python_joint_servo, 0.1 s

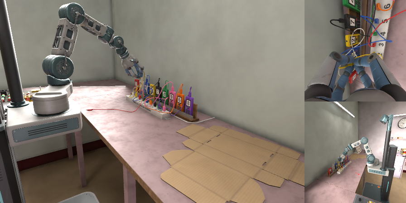R joints -65 51 14 110 10 22 -125, 624 221 183, 57 -2 -82, -56 73 -40, 5, tips 0 -15 155, 7 0 152, 0 9 152, -17 0 156. Torso joints 573. Base. Camera -42 -921 416, 54 79 -30, 83 -56 1
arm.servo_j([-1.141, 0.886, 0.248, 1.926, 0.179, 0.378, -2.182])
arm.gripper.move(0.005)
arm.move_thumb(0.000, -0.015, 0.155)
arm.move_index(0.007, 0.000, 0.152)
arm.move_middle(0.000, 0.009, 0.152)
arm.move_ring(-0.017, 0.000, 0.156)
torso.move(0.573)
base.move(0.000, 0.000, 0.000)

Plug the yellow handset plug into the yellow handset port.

arm.servo_j([-1.150, 0.920, 0.281, 1.940, 0.156, 0.245, -2.206])
arm.gripper.move(0.000)
arm.move_thumb(0.000, 0.012, 0.137)
arm.move_index(-0.025, 0.000, 0.123)
arm.move_middle(0.000, -0.024, 0.123)
arm.move_ring(0.027, 0.001, 0.119)
